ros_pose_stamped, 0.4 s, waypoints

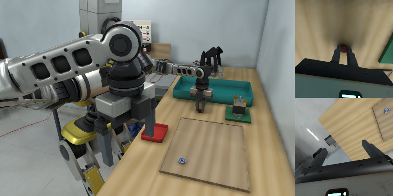R 462 -257 1099, 0 0 -100, 0 100 0, 110. L 259 456 821, 1 0 -100, 98 20 1, 20. Base. Camera 732 -503 1369, -60 68 -42, 75 66 -3
right_pose: {position: {x: 0.4619, y: -0.2569, z: 1.0988}, orientation: {x: 0.000, y: 1.000, z: 0.000, w: 0.000}}
right_gripper: {position: 0.1100}
left_pose: {position: {x: 0.2585, y: 0.4557, z: 0.8207}, orientation: {x: 0.634, y: 0.773, z: 0.001, w: 0.004}}
left_gripper: {position: 0.0201}
base: {forward: 0.0000, left: 0.0000, turn_left: 0.000}

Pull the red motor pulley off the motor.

right_pose: {position: {x: 0.4620, y: -0.2566, z: 1.0988}, orientation: {x: 0.000, y: 1.000, z: 0.000, w: 0.000}}
left_pose: {position: {x: 0.2585, y: 0.4557, z: 0.8209}, orientation: {x: 0.634, y: 0.774, z: 0.001, w: 0.004}}
left_gripper: {position: 0.0351}
